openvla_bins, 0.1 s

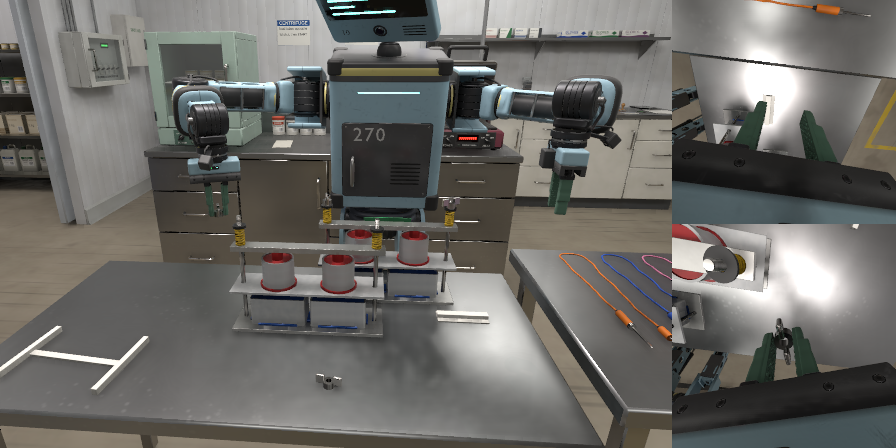R -276 -33 1034, 0 93 36, -95 11 -28, 21. L 455 -40 904, 0 94 35, -19 35 -92, 42. Base. Camera 587, 0 -94 -35

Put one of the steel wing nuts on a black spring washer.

138 123 113 128 127 128 0 128 128 128 128 128 128 96 128 128 128
